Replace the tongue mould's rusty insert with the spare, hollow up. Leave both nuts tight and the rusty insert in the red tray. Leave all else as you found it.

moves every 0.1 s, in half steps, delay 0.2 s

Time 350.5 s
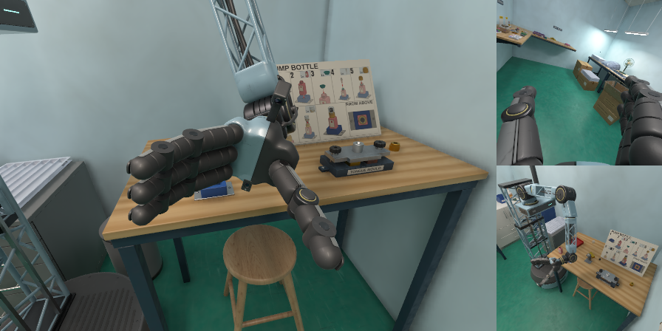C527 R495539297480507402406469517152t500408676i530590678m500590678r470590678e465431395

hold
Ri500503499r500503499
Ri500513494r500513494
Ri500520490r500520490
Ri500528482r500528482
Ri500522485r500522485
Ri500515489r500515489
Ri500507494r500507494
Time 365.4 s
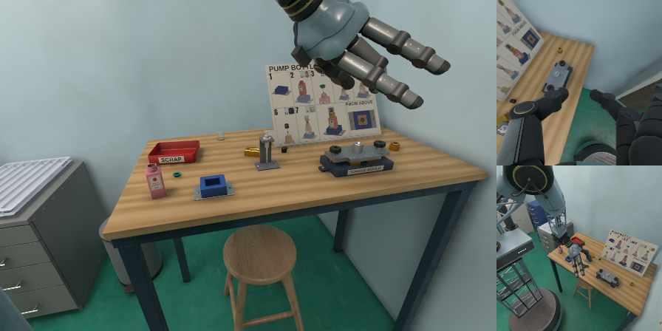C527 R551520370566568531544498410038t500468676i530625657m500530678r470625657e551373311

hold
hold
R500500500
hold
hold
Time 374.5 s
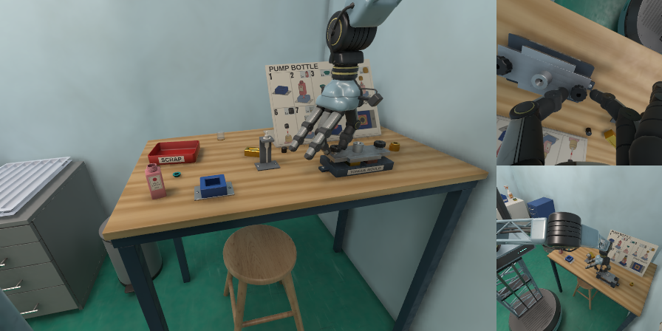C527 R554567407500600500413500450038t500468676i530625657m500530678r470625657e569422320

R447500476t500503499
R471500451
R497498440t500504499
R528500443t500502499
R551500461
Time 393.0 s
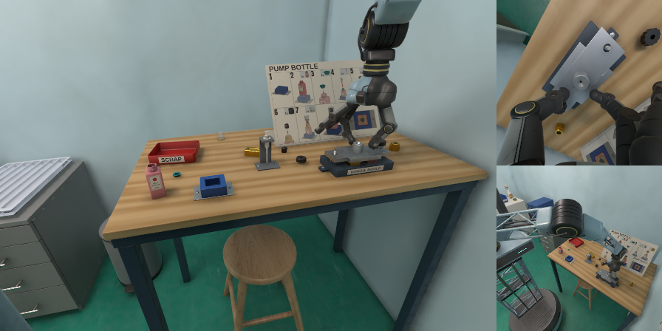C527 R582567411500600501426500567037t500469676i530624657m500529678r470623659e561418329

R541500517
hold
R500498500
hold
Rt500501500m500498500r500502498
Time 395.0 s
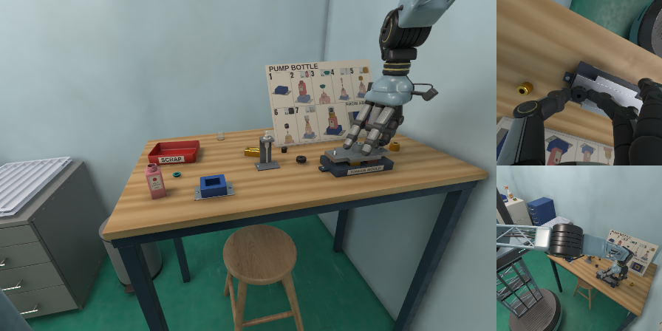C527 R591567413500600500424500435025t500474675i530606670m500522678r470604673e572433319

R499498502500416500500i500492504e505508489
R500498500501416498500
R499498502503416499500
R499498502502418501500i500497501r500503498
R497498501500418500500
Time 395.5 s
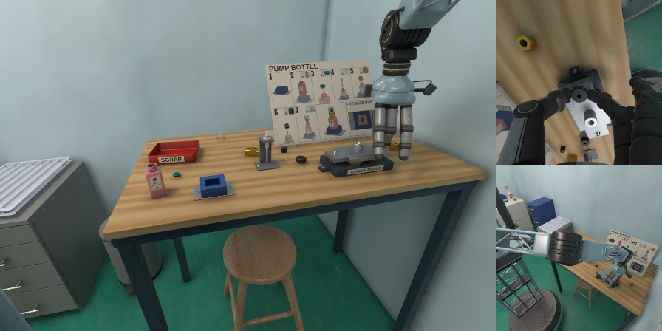C527 R591567413500600500495500400025t500475675i530596676m500523678r470605672e574437315

R497500501500418500500
R500500500500420500500
R500500500502420501500
R497500501502420501500
R497500501500420500500
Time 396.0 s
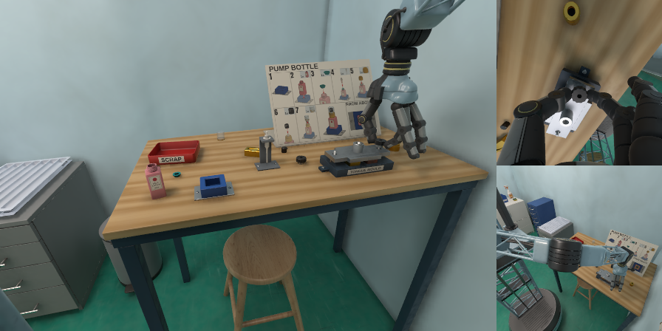C527 R591566413500600500566500425025t500475675i530594676m500523678r470605672e576441312

R498492499500434500500
R498480499500468500500
R503470499500498500500
R509466495500518500500
R516476492500538500500
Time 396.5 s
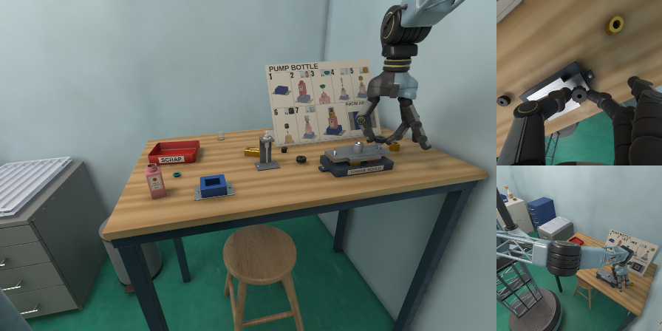C527 R591563413500600500592500461024t500475675i530594676m500523678r470605672e577441310

R523494486500558500500e501484498
R529510484500572500500e501494498
R536514482500582500500e501498498
R539516479500590500500
R539516479500592500500
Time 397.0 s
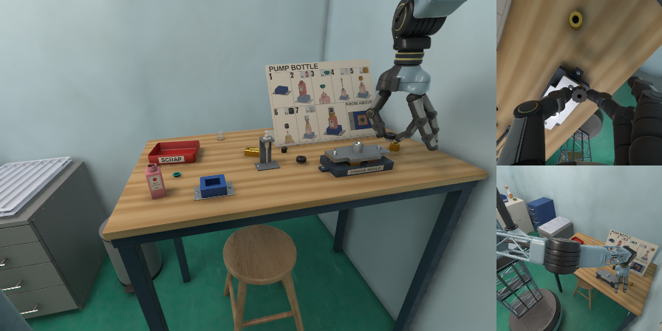C527 R598562409500600500556500417024t500475675i530594676m500523678r470605672e578438309

R537516479500590500500
R539516479500590500500
R536518481500584500500
R531526483501572498500
R520538489501554498500
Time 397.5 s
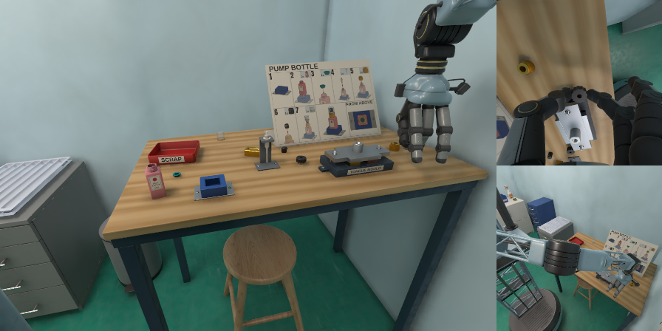C527 R609567404500600500474500403024t500475675i530594676m500523678r470605672e578439308

R514550493500534500500
R506552496500518500500
R503540497
R501524498500502500500t500504499m500491498r500502499
R500508500500502500500t500501500m500499500r500501500
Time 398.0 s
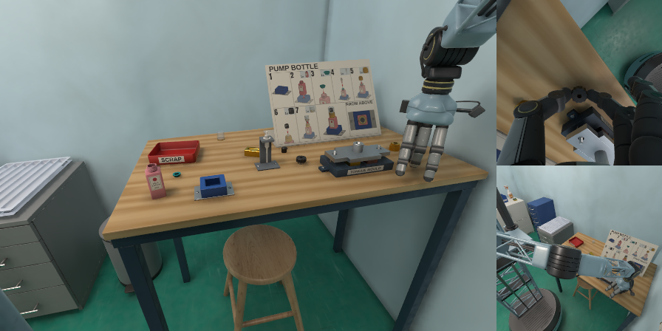C527 R612579402500600500447500415024t500475675i530594676m500523678r470605672e577448310

R498502499500502500500t500499500m500501500
hold
Rt500499500m500501500
Rt500499500
Rt500495500i500502499m500505500r500502499
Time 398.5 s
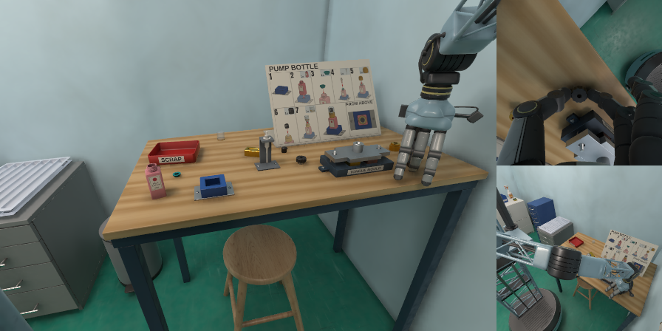C527 R612580402500600500445500416028t500473676i530594676m500525678r470605672e577449310

Rm500506500
hold
Rt500499500m500501500
R500494500
R500480500
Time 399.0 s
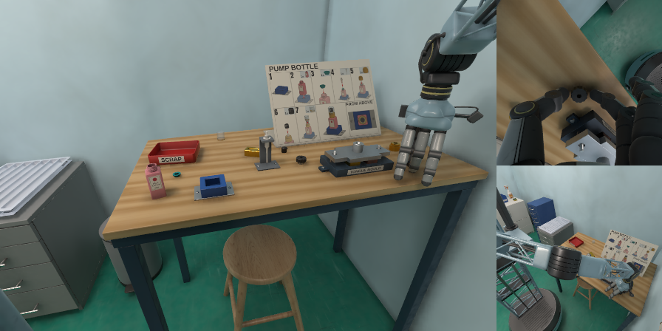C527 R612580402500600500445500416038t500469676i530596675m500530678r470606671e577449310

R497466503501494498500t500499500i500512494m500501500r500507495e501466503
R489462511500482496500i500517491r500513491e497462507
R479466519499468493500i500517490r500513490
R469474528499454493500t500499500i500516489r500511491
R462478534499442491500i500513490r500505496
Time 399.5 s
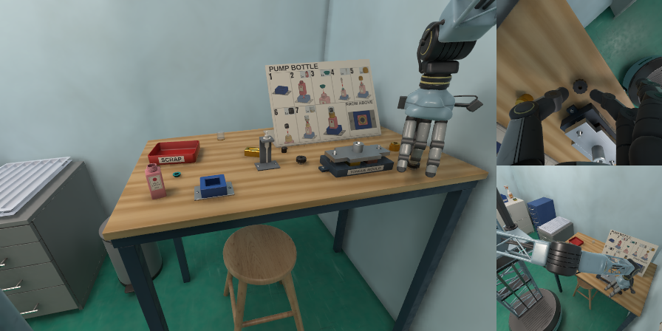C527 R610572404503600500457502410039t500468676i530611668m500530678r470617664e577441311

R457480536498436488500r500505496
R453478535500434485500i500505496r500505496
R448476530500434478500r500504496
R443476522503440473500i500501499r500503497
R442478508507456468500
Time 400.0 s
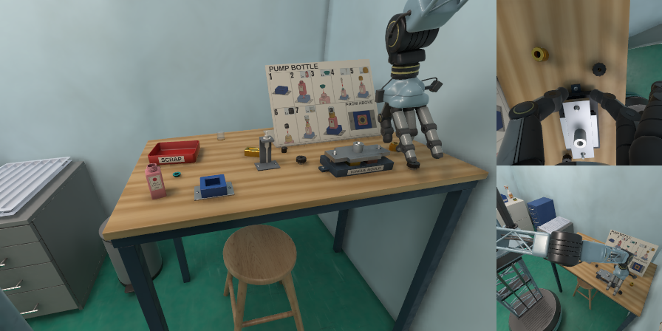C527 R598566414515599505516502401039t500468676i530624657m500530678r470623659e573432316

R444480494508470464500
R446482488510478465500i500503497e437408552
R452484486511484468500e438426550
R458486482511490470500
R462488482511492470500e467478527
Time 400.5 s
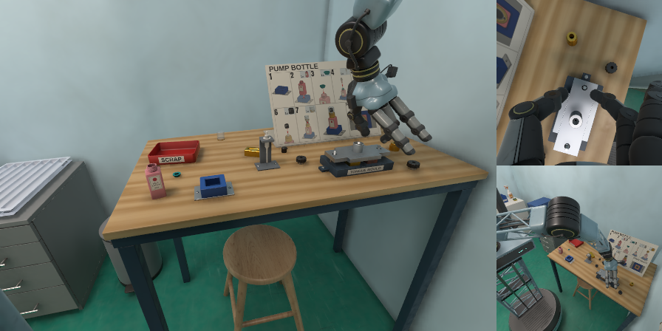C527 R584561413542588521545499411039t500468676i530622659m500530678r470624657e561410326

R461490484512492470500e468488530
R459492485513492469500e471504533
R464498487512492472500
R478514491508496482500
R491522496504498491500
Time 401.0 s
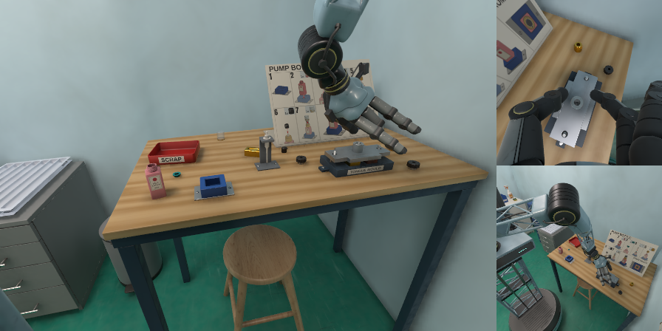C527 R573558409561571534552496415039t500468676i530622659m500530678r470624657e553408333

hold
R500504500
R501500498
hold
R501504498
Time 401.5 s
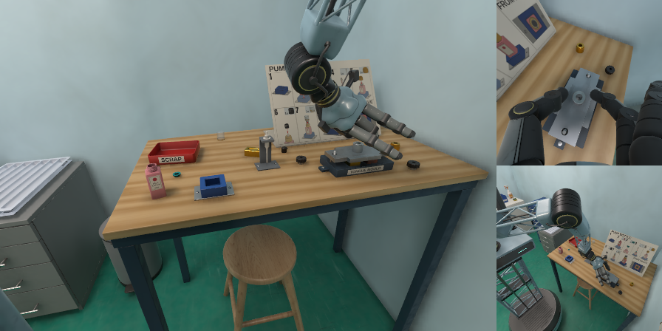C527 R572561409564568536553495415039t500468676i530622659m500530678r470624657e553412335

R499518497498502499500
R499528497t500503500i500502498m500497500
R500528500t500506500m500493500
R503520499t500509500m500490500
R501510498t500501500m500497499
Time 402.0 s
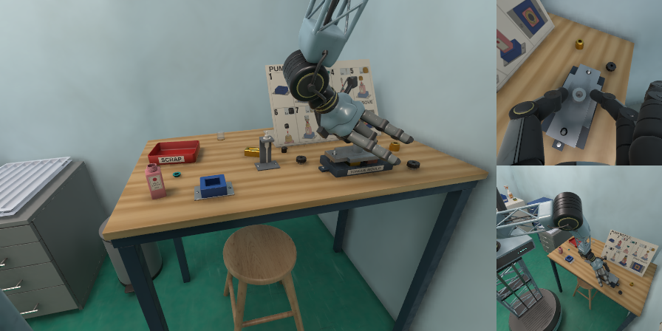C527 R572566409564568535552494415035t500470676i530622660m500528678r470624657e553416337

R498502499t500507498i500501499m500490497r500497503
Rt500512496i500498501m500482493r500493506
Rt500518494i500494504m500474490
Ri500493505r500492506
Ri500495504r500492506
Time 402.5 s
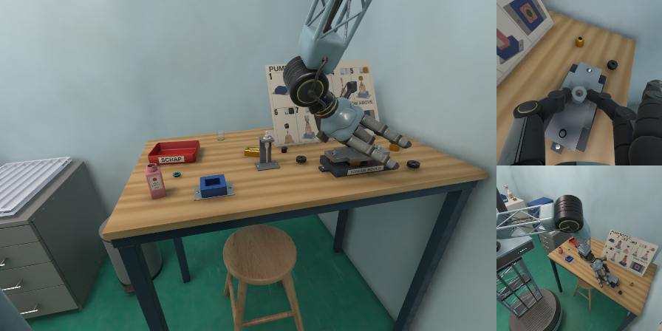C527 R572568408564568535552494415022t500476675i530616665m500521677r470619662e553418337

Rt500516494i500498501m500475490r500492506
Rr500492505
Ri500500499r500492505
Rr500492505
R501498498i500504497r500492505
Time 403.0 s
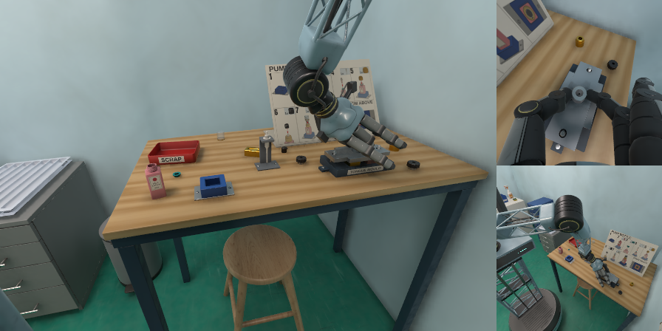C527 R572568408564568535552494415022t500476675i530604673m500521677r470607670e553418337

hold
hold
R501482498
R499466497
R494450498
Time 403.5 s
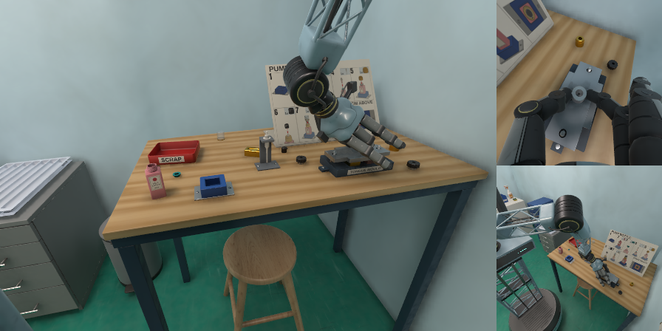C527 R572567408564568535552494415022t500476675i530602674m500521677r470600675e553417337

R487446495
R464458487
R436478477
R407492469
R392500463
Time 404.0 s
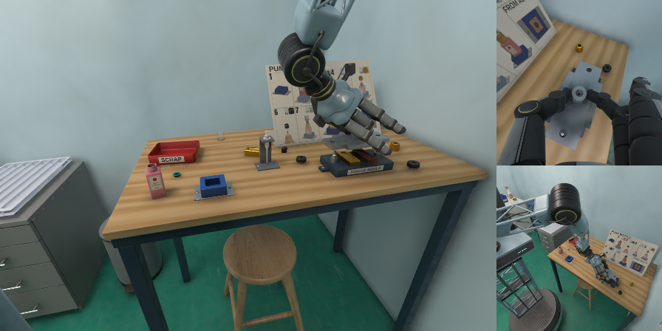C527 R565557405564568535552495415022t500476675i530602674m500521677r470600675e551407336

R385504458
R383504458
R383506458
R385514458
R400536465
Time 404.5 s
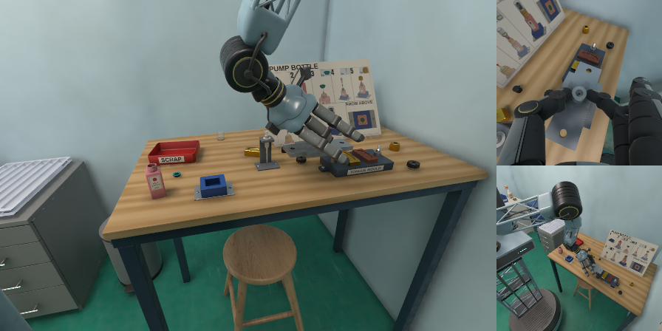C527 R534558394564568535552495415022t500476675i530602674m500521677r470600675e541410345

R419560470
R449568481
R476564490
R493548495
R499532497t500512496i500505497m500481493
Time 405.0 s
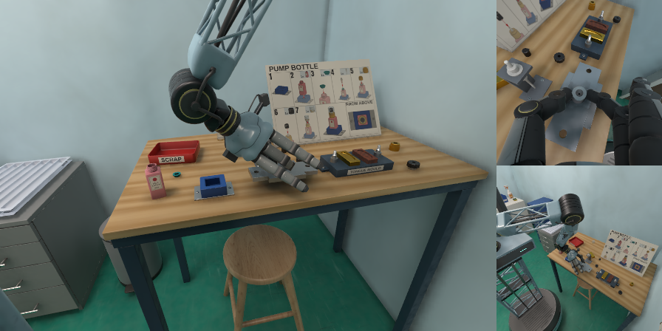C527 R516571388564568535552494415022t500476675i530602674m500521677r470600675e533424354

R499512502502500501500t500504499i500502499m500493498
R498502499502502501500t500499500i500501500m500501500
R501502498501502503500i500499501
Rt500499500
Rt500499500m500500499
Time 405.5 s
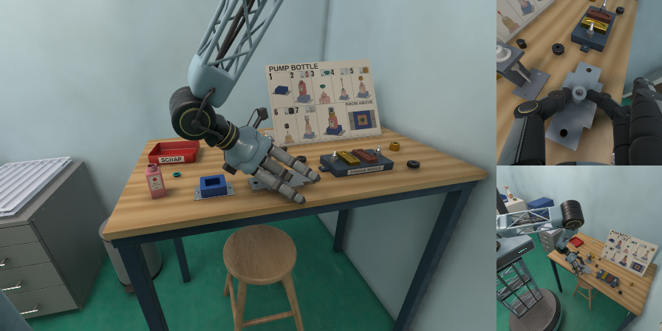C527 R515577388565568535551495414025t500475675i530603674m500523678r470600675e532432356

Rt500497500i500504498m500504500r500505497
Rt500492500i500509494m500508500r500511493
R500498500t500491500i500515490r500515491
Ri500517487r500515490
Rt500497500i500514489m500501500r500513490
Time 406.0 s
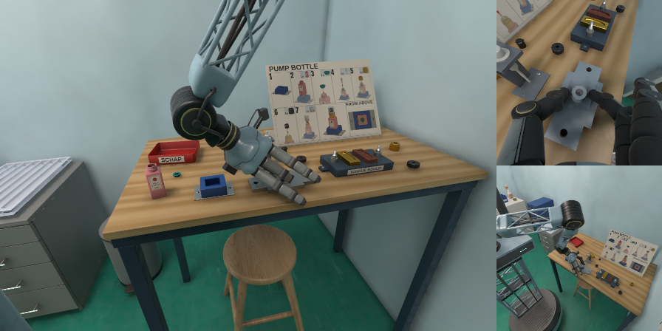C527 R515577388564568535551496414037t500469676i530609670m500529678r470609669e533432355

R500488500t500501500i500509492r500509493
R503468499t500499500i500509492m500502500r500507494
R518450499500502500500t500496500i500505496m500506500e507446488
R539440499500506500500t500492500i500505496m500509500
R569452496501510503500i500504496
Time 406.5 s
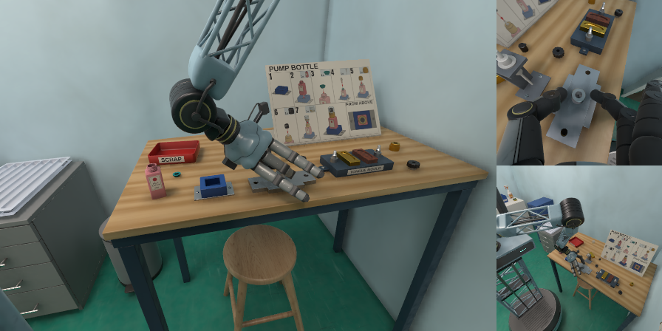C527 R517571388564568535551496414044t500465676i530621660m500532678r470624658e534426354

R599474496501514503500i500502498
R618488502501516503500i500503498
R620492514501518503500i500504496
R617494527501518503500i500502498
R613496541501518503500i500501499
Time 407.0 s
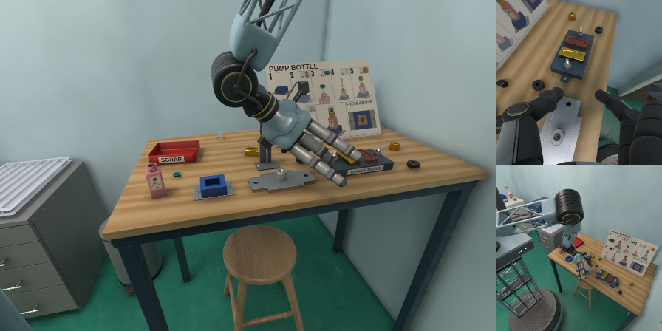C527 R543563388567569526539498408058t500458676i530624658m500539678r470625657e547415342

R606496557500518504500
R597496569500516504500
R582496567501514503500
R566500556502512501500
R543512537502508501500
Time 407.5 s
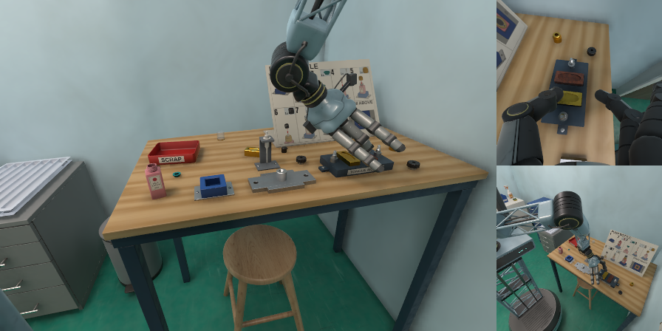C527 R571563404568572515523499403058t500458676i530625657m500540678r470625657e552416337

R521524517
R507520505
R500510500
R498500499
hold
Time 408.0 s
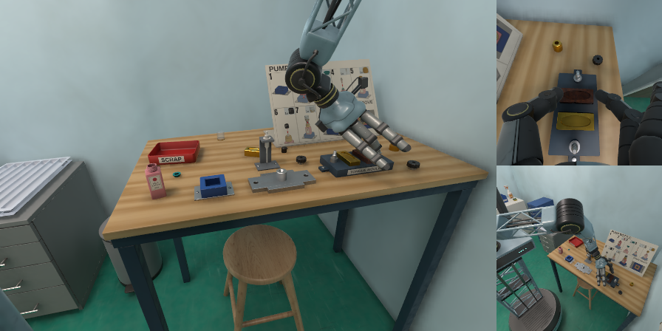C527 R578567409568572513520499402058t500458676i530625657m500540678r470625657e553421338

hold
R500506500
R499516502502500501500
R499520502
R500518500
